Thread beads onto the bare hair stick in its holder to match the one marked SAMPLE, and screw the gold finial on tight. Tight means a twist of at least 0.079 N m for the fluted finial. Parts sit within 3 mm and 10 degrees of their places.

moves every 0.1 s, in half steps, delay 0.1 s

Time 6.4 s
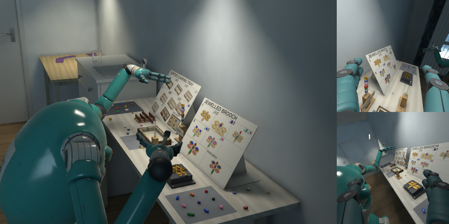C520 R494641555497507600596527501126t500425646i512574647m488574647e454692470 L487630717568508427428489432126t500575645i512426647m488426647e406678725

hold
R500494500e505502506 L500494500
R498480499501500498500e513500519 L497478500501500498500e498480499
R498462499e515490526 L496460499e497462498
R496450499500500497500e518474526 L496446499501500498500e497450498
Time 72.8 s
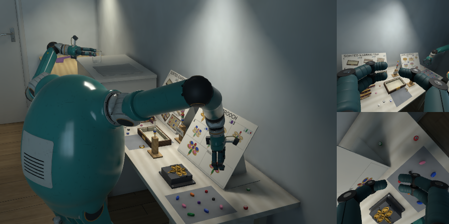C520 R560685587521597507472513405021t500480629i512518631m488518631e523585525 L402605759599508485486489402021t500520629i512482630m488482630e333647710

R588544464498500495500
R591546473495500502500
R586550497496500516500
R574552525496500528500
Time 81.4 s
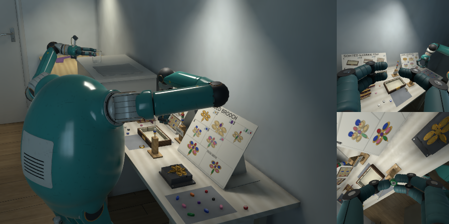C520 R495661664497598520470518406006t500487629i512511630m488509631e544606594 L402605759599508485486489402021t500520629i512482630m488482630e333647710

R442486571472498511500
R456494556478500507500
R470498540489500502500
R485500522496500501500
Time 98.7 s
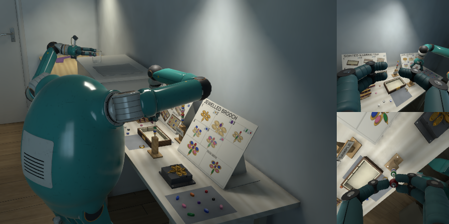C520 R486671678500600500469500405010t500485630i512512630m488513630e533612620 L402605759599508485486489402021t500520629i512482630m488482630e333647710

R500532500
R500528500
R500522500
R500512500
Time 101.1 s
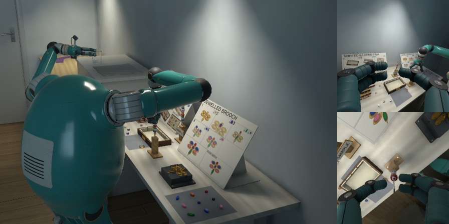C520 R486668678500600500469500405022t500480630i512519631m488519630e533609619 L402605759599508485486489402021t500520629i512482630m488482630e333647710

R541436468517500495500
R556454459526500492500
R562472452529500489500
R568482448528500487500e536482390
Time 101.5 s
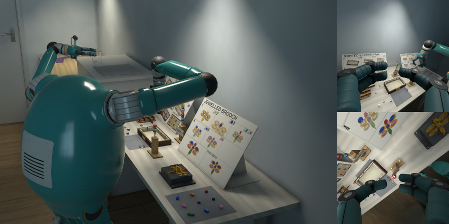C520 R493656673504599513470513406022t500480630i512519631m488519630e539604608 L402605759599508485486489402021t500520629i512482630m488482630e333647710

R575484446523500485500
R579486446511500487500
R579490446502502490500
R579490446496502492500
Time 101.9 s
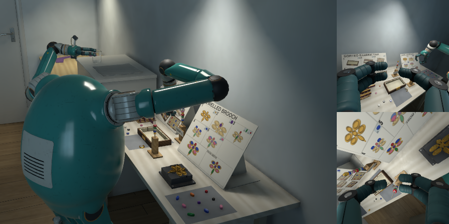C520 R510652662514595529472531409022t500480630i512519631m488519630e545600584 L402605759599508485486489402021t500520629i512482630m488482630e333647710

R581490447494502494500
R581490447493502491500
R579490446493502491500
R574490448494502494500
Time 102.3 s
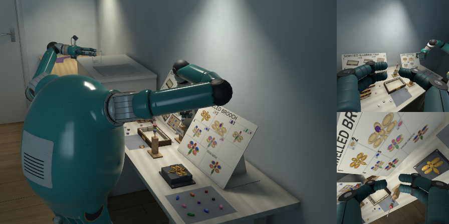C520 R528650649520595525473530409022t500480630i512519631m488519630e545598566 L402605759599508485486489402021t500520629i512482630m488482630e333647710

R567492456496502494500
R552494468498500495500
R536496477497500497500
R517496487
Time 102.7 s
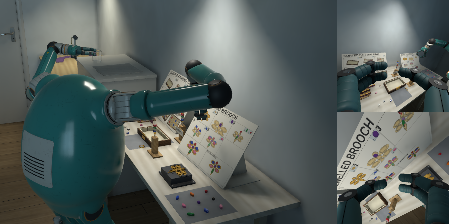C520 R542648640524595522473528408022t500480630i512519631m488519630e542596553 L402605759599508485486489402021t500520629i512482630m488482630e333647710

hold
R500500500
hold
B500500499
B501503493
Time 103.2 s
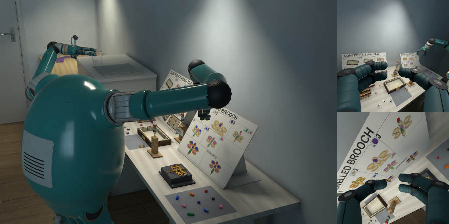C520 R544648638525595521473527408022t500480630i512519631m488519630e541596552 L402605759599508485486489402021t500520629i512482630m488482630e333647710

B503509481
B505516467
B508522455
B510527445
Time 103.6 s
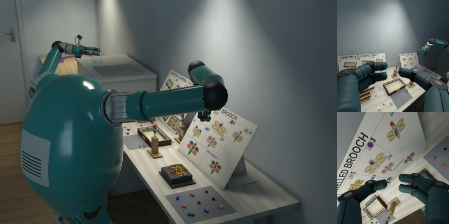C520 R544648632526595519467528410022t500480630i512519631m488519630e532596546 L411605763597508478479489403021t500520629i512482630m488482630e339647723

B511531437
B512533432
B512533430
B512533431
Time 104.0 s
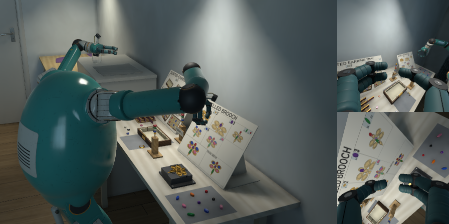C520 R540648621529595515452528417022t500480630i512519631m488519630e517596538 L431605772592508462463489408021t500520629i512482630m488482630e352647742

B512531435
B511528441
B509524450
B506519461
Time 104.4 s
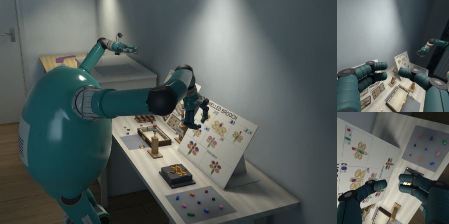C520 R533648608531595508435528429022t500480630i512519631m488519630e490596531 L459605779582508443444489418021t500520629i512482630m488482630e377647767

B504513473
B502506487
hold
hold
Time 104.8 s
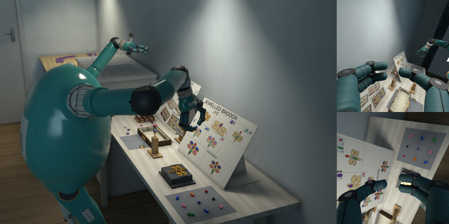C520 R530648604532595506430528434022t500480630i512519631m488519630e484596530 L468605780577508437438489422021t500520629i512482630m488482630e384647772

hold
hold
hold
hold
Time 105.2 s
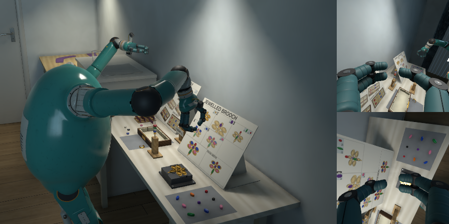C520 R530648603532595506431527434022t500480630i512519631m488519630e484596530 L467605779578508438438489422021t500520629i512482630m488482630e383647772

hold
E503500
E520501
E549503
E583505
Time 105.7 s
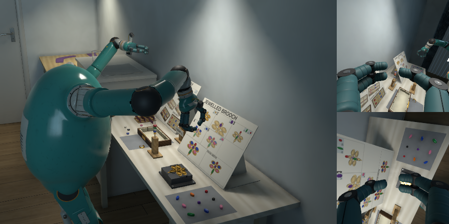C520 R530648604532595506431527434022t500480630i512519631m488519630e484596530 L468605779578508438438489422021t500520629i512482630m488482630e383647772

E614507
E635509
E644509
E640509
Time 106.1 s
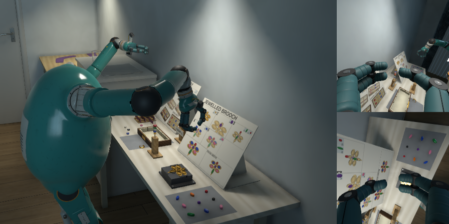C520 R530648604532595506431527434022t500480630i512519631m488519630e484596530 L468605779578508438438489422021t500520629i512482630m488482630e383647772

E624508
E597506
E561504
hold
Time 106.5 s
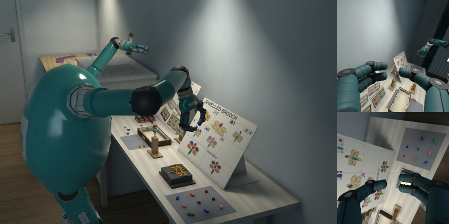C520 R530648604532595506431527434022t500480630i512519631m488519630e484596530 L468605779578508438438489422021t500520629i512482630m488482630e383647772

hold
hold
hold
hold
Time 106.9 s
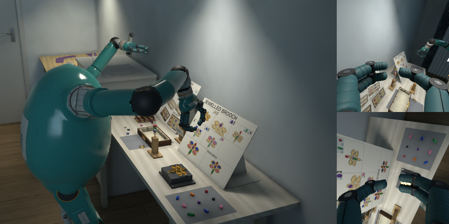C520 R530648604532595506431527434022t500480630i512519631m488519630e484596530 L468605779578508438438489422021t500520629i512482630m488482630e383647772

hold
L496516508504500505500t500498500i500502500m500502500
L490534517507500510500t500497499i500502499m500502499
L486552525513498518500t500499500i500501500m500501500
L484562529518496524500t500497499i500502499m500502499
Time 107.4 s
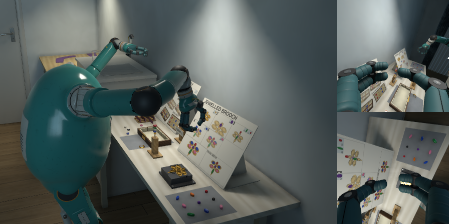C520 R530648604532595506431527434022t500480630i512519631m488519630e484596530 L466610782577514438439489421018t500518629i512483630m488483630e382646772

L484562529520494525500t500501500i500500501m500500501
L486558528523492525500t500500501
L487554527526492526500
L488552524526490526500
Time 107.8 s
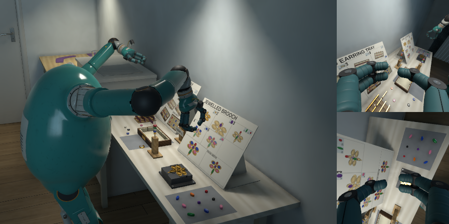C520 R530648604532595506431527434022t500480630i512519631m488519630e484596530 L463625789575541448446492416017t500518630i512483631m488483631e375641774

L488548521525490524500
L488546521525492524500
L488546521525492524500
L488546521525490524500
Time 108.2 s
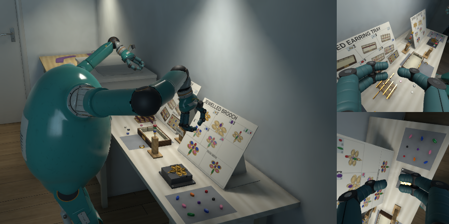C520 R530648604532595506430527434022t500480630i512519631m488519630e484596530 L460637794569562463452500412017t500517630i512483631m488483631e370638774

L490544520525490524500
L490544520526490526500
L491544519525490524500
L491544519525488524500
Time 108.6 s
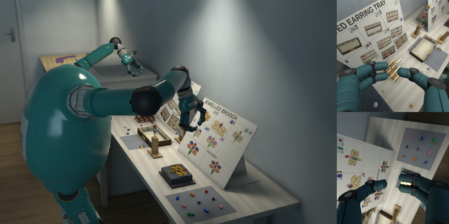C520 R530648604532595506430527434022t500480630i512519631m488519630e484596530 L457647799558579481458509409017t500517630i512483631m488483631e367634774

L490546520527488523500
L490546520527488523500e493494500
L488550521525488521500
L489552523525488521500
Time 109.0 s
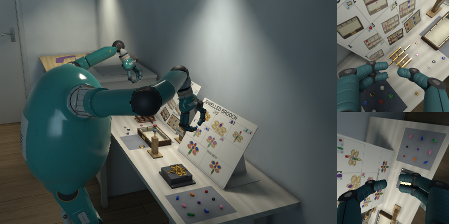C520 R530648604532595506430527434022t500480630i512519631m488519630e484596530 L455658804544590502464520409017t500517630i512483631m488483631e365632775

L489552523527488523500
L488558524528488522500
L487564527527488520500
L484572529524488520500
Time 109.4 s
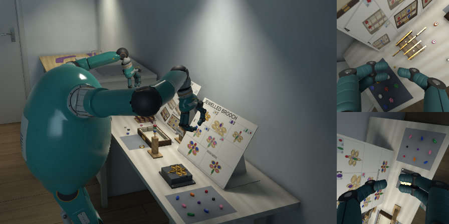C520 R530648604532595506431527434022t500480630i512519631m488519630e484596530 L452671810528593525468533411017t500517630i512483631m488483631e365631775

L485578533509490519500e520530497
L483582537490492520500e538538497
L484576536477492519500
L488570531471494518500
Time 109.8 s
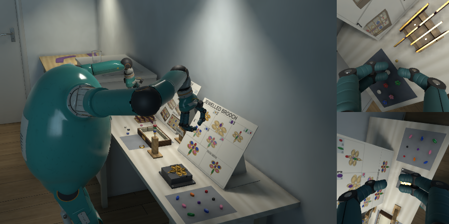C520 R530648604532595506431528434022t500480630i512519631m488519630e484596530 L448686817514596525470528409017t500517630i512483631m488483631e369636774

L489566525472496516500
L489566523473496514500
L492556516478498511500
L497542510488498507500
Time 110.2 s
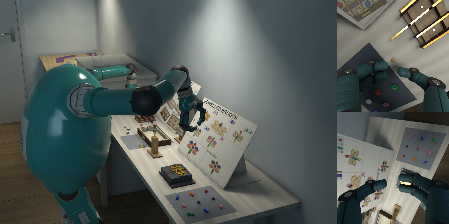C520 R530648604532595506430527434022t500480630i512519631m488519630e484596530 L446700822502600504471504404017t500517630i512483631m488483631e384641774

L498524504495498504500
hold
hold
hold
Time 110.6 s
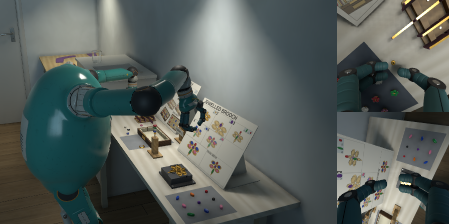C520 R530648604532595506431527434022t500480630i512519631m488519630e484596530 L446704823500600500471500404017t500517630i512483631m488483631e390643773

hold
L502518499
L502534496
L502540496
L500534500
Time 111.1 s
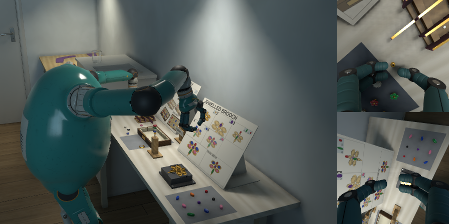C520 R530648604532595506430527434022t500480630i512519631m488519630e484596530 L446708822500600500471500404017t500517630i512483631m488483631e390644772

L500528500
L500522500
L500514500
L500512500
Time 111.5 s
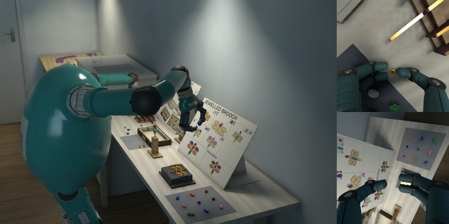C520 R530648603532595506431528434022t500480630i512519631m488519630e484596530 L446714822500600500472500404017t500517629i512484630m488484630e392646771

hold
L500512500
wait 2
L502508499i500499501m500499501
L502506499
L503506498t500501501
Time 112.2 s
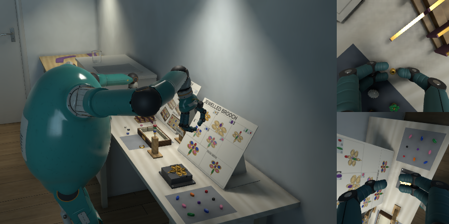C520 R530648603532595506430527434022t500480630i512519631m488519630e484596530 L446714822500600500472500404017t500517629i512484630m488484630e392646771

hold
L503510498i500498501
L503512498
Li500498502m500498502
Lt500501502
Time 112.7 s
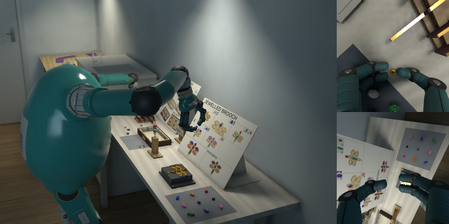C520 R530648603532595506431528434022t500480630i512519631m488519630e484596530 L446714822500600501472501404017t500517629i512484630m488484630e392646771

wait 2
Lt500496501i500504501m500504501
hold
Lt500496500i500505500m500505500
Lt500497500i500505500m500505500
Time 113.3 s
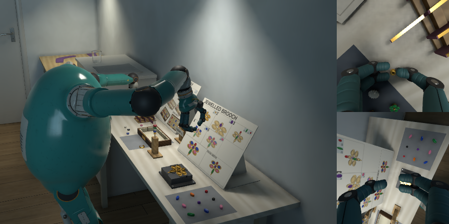C520 R530648603532595506430527434022t500480630i512519631m488519630e484596530 L446714822500600501472501404010t500514629i512487630m488487630e392646771

Lt500497501
Lt500500501i500504501m500504501
Lt500503501i500504501m500499501
Li500504501
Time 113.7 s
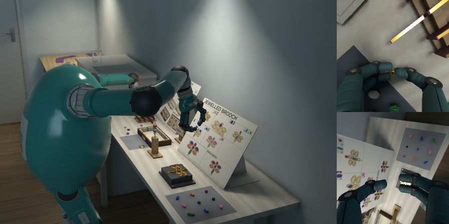C520 R530648603532595506431527434022t500480630i512519631m488519630e484596530 L447714822500600501472501404005t500512629i512492630m488490630e392646771

Lt500499500i500499500m500501500
hold
Lt500498500
hold
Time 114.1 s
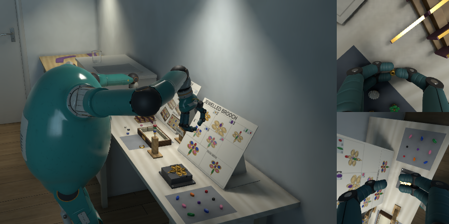C520 R530648603532595506431527434022t500480630i512519631m488519630e484596530 L447714822500600501472501404004t500513628i512493629m488490630e392646771

Li500499501
hold
hold
L499504498
L498496497
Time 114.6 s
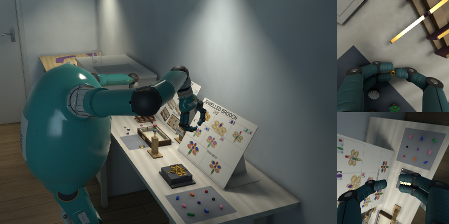C520 R530648603532595506431528434022t500480630i512519631m488519630e484596530 L447714822500600501471501404004t500512628i512493629m488490630e392646771

L499478496500500500500
L500460493503500498500i500501500e475494506
L498454477511500495500t500499500m500502499
L495460459519500491500
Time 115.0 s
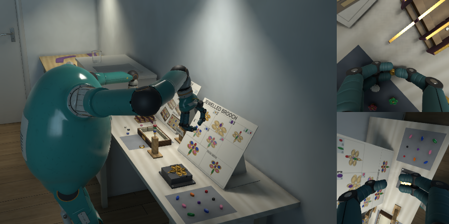C520 R530648604532595506431527434022t500480630i512519631m488519630e484596530 L446707820502600504471505404004t500512629i512493630m488490631e385645772

L494462448523500488500
L492468439527500483500m500503499
L493470426526500481500e412488492
L492468411524502482500t500498500e425488488
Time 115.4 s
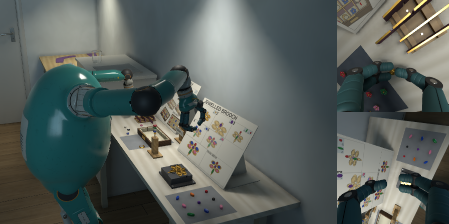C520 R530648604532595506431528434022t500480630i512519631m488519630e484596530 L445701809512597522473524407004t500512629i512493630m488490631e370643773

L494468403515502487500
L494470400502500493500i500501500
L492474401494500499500
L495472402490502500500
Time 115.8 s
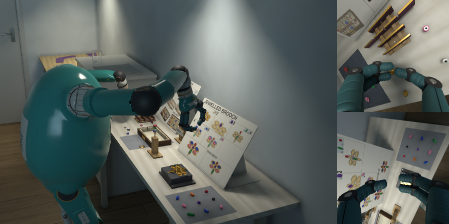C520 R530648604532595506431527434022t500480630i512519631m488519630e484595530 L443693788520593530475534409003t500511629i512494630m488490631e357640771

L495470402490502500500e503504500
L494470400491502501500
L497472401486500505500
L504470403477500512500
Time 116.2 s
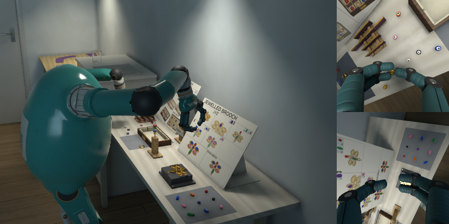C520 R530648604532595506431528434022t500480630i512519631m488519630e484596530 L442686764520595522474527407003t500511629i512494630m488490631e359640771

L511468403473502517500e570488518
L519466404477502519500e587462524
L526464407482500516500e593460519
L534464408485500511500e600466511
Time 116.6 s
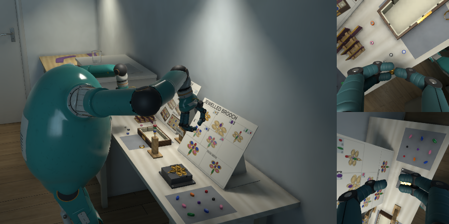C520 R530648604532595506431527434022t500480630i512519631m488519630e484596530 L444680745509599508472510405002t500511629i512494630m488490631e371637775

L541464411e604472503
L546464414496500498500e605476495
L554462418499500491500e602478487
L559464422499500486500e597474484
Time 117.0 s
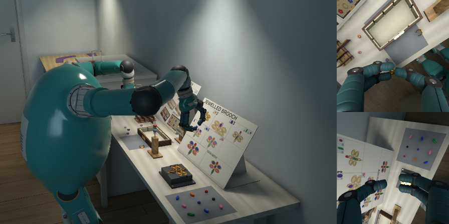C520 R530648604532595506430527434022t500480630i512519631m488519630e484596530 L455671724509600504472506404002t500511629i512494630m488490631e399629774

L563462427500500480500e590478477
L564464428499500478500e583488471
L568464430496502488500e586474465
L571462431495502506500e596452455
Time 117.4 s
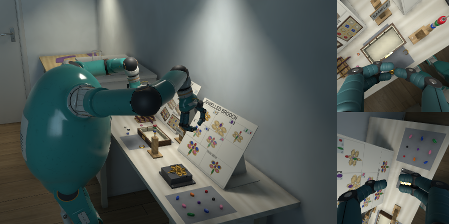C520 R530648604532595506431527434022t500480630i512519631m488519630e484596530 L467664710521598504472510404002t500511629i512494630m488490631e414626770

L570464434494500519500e599444445
L565466440494500526500e588440438
L554472448496500525500m500504498e571448441
L541476461499500516500e547454453
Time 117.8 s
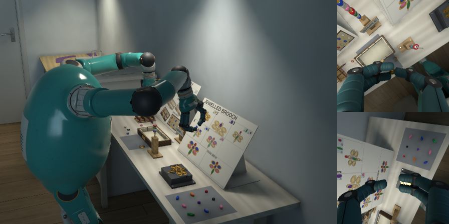C520 R530648604532595506430527434022t500480630i512519631m488519630e484596530 L481656696505600501471502404002t500511629i512494630m488490631e435615758

L522488476499500508500e527470473
L510496490e510486490
hold
L501498502
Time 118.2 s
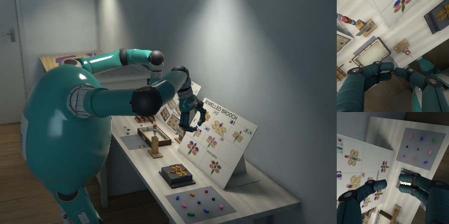C520 R530648604532595506430527434022t500480630i512519631m488519630e484596530 L485654691499600500472500404002t500511629i512494630m488490631e442608751

hold
hold
L498508484
L498514467
L498518457
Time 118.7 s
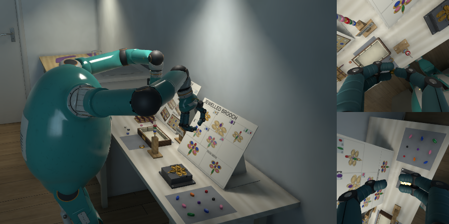C520 R530648604532595506431527434022t500480630i512519631m488519630e484596530 L485654690500600500472500404002t500511629i512494630m488490631e443608750

L499518454
L497516462
L500510476
L499504488
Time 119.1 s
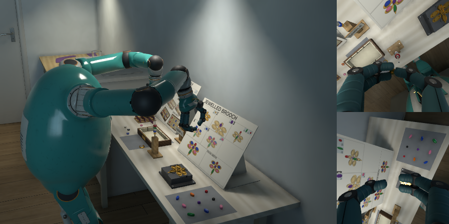C520 R530648603532595506430527434022t500480630i512519631m488519630e484596530 L485658681500600500471500404002t500511629i512494630m488490631e447610745

L499502496
hold
hold
hold
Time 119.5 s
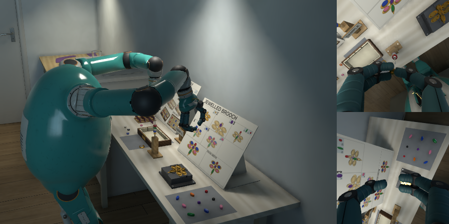C520 R530648604532595506431527434022t500480630i512519631m488519630e484596530 L485659679500600500472500404002t500511629i512494630m488490631e448610744

L503502498508500504500
L505504494515500507500
L505506489519500509500e525474460
L505508489520500510500e523464456
L504510492516500508500e518470460
